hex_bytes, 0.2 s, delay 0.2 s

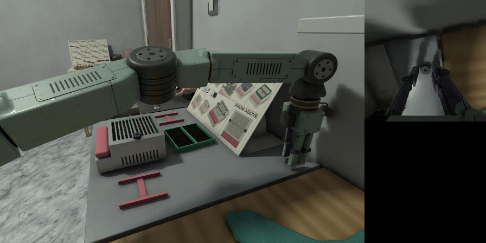R 302 332 463, 2 100 1, 18 1 -98, 31. Base. Camera 362, -1 43 90, 100 3 0

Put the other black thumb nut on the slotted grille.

8007FB801800800800BEB800800800
